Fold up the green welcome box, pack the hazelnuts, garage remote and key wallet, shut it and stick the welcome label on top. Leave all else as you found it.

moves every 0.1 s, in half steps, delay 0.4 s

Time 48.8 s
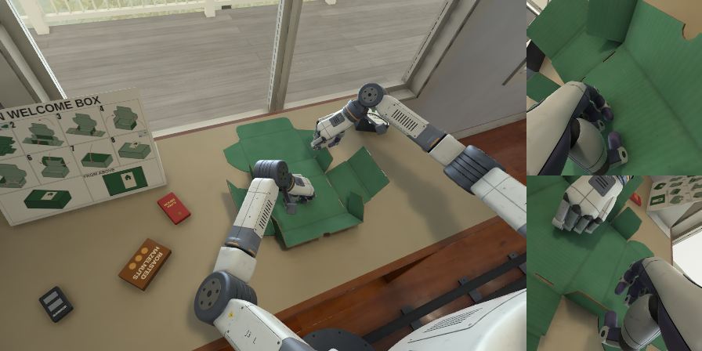C553 R567674411497600509406500465014t517527606i517568608m506544574r490540566l478539560e642629359 L545694367501600502406501465007t517469603i518436604m506457572r491459564l479460558e495652285

R499520504t500505500i501495500
R499534504
R499538504i500495500
R497526503i500495500
R497516503t500501500i500495500
R497510503t500501500i501495500
R499508504t500503500i501495500
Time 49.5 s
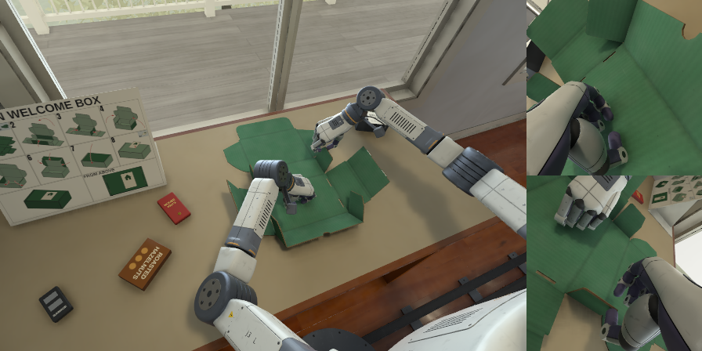C553 R567679412497600509406500465008t517531606i518563608m506544574r490540566l478539560e641630358 L545694367501600502406501465007t517469603i518436604m506457572r491459564l479460558e495652285

R499508504t500504500i501495500
Rt500504500i500495500
Rt500503500i500495500
R497504503t500503500
Rt500500498i500498498
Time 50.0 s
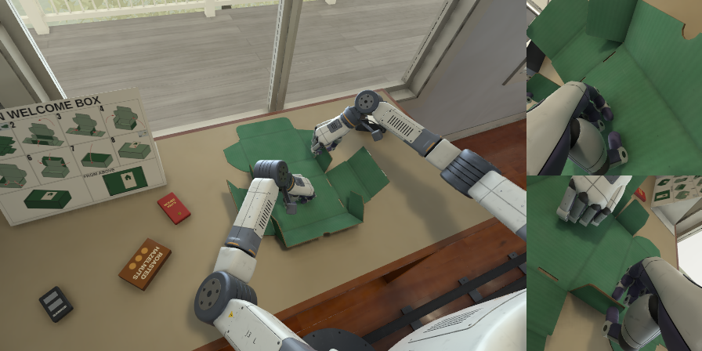C553 R567681412497600509406500465001t517534607i519556608m506544574r490540566l478539560e641631358 L545694367501600502406501465007t517469603i518436604m506457572r491459564l479460558e495652285

Rt501504497i501496496m500500497r500500498l501500498
Rt501507495i502493494r500500497
Rt501508496m500500497l501500497
R501498496504500501500t501509496i501492496m500500497r500500497
R504490484513500505500m500500497r500500497l501500497
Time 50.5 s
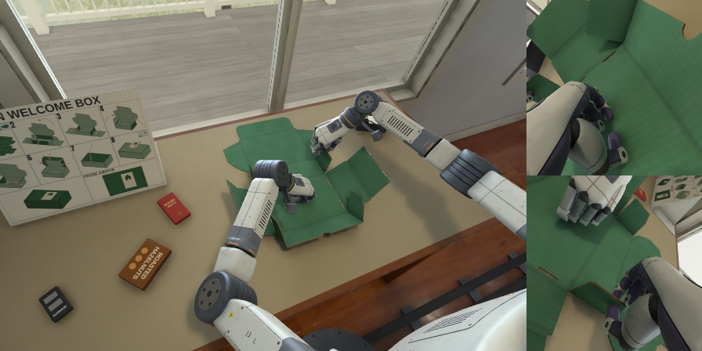C553 R567681412497600509406500465000t518536606i519552607m506544574r490540565l479539559e641631358 L545694367501600502406501465007t517469603i518436604m506457572r491459564l479460558e495652285

R509484471521500508500t500510495i499491495m500500497e580520488
R511482461524500509500t501511495i501490495m500500497r500500497l500501498 Lm500500499r500500499l500500499
R512488453522500509500i502490494m500500497l500500498
R513492449519500507500m500500497r500501497l500500498
R514500446515500506500m500500497l500501498
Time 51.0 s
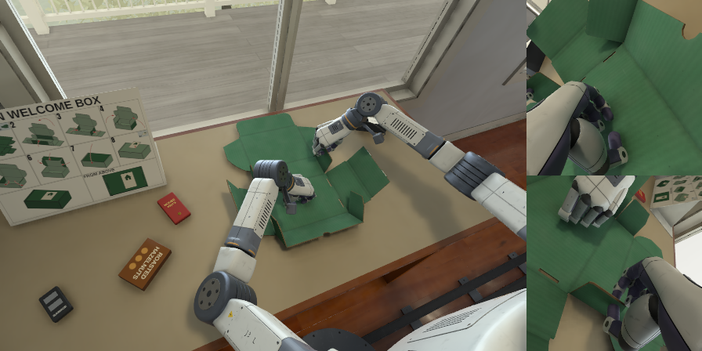C553 R567679409494598516406500465000t518537606i520551608m506544569r490540561l479539555e649634356 L545694367501600502406501465007t517469603i518436604m506457572r491459564l479460558e495652285

R516510446509500504500
R516518446t503511494m500501498r500501498l500501499
R517526449
R515534454m500501498r500501499l500501499
R515542461
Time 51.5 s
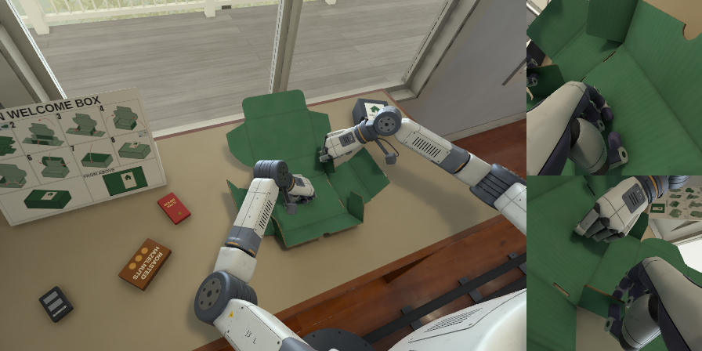C553 R570676398488594532406500466000t516537606i519551608m506544565r490541558l479540552e666638351 L545694367501600502406501466007t517469603i518436604m506457571r491459563l479460557e495652285

R511544470
R509546482i502489493r499501499
R505538493
R502528501501500498500
hold
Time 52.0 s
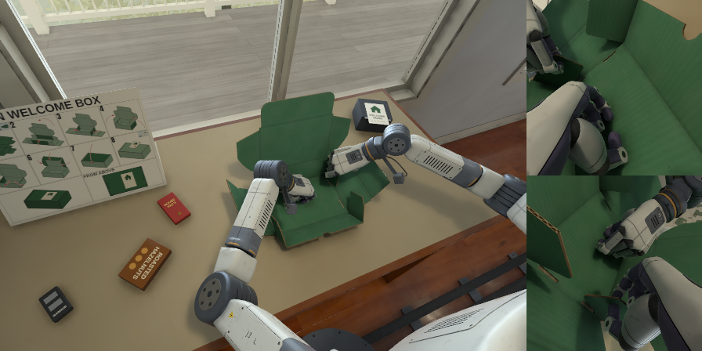C553 R574681387488594532406499465000t518537606i519551608m506545562r490542556l478541551e674641347 L545694367501600502406501466007t517469603i518436604m506457571r491459563l479460557e495652285

hold
L493508495
L490482494
L485450490
L479418488t500502501i500499501m500500503r499500502l500500502
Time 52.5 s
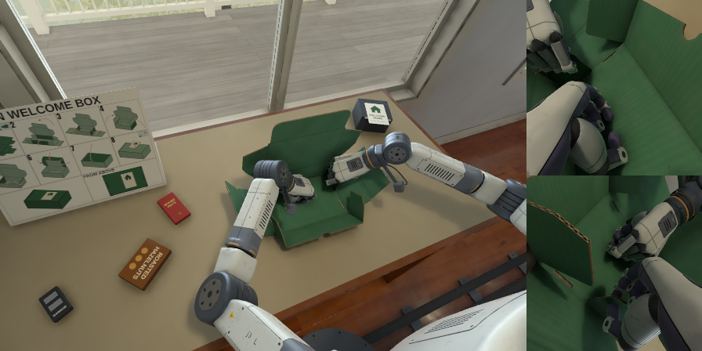C553 R575684385487593534406500465000t518537606i520551608m506546561r490543556l478542551e675642345 L545694367501600502406501465007t517469603i518436604m506457571r491459563l479460557e495652285

L471410480
L466418472i500499500
L459432461r500500501
L457446449
L451458438
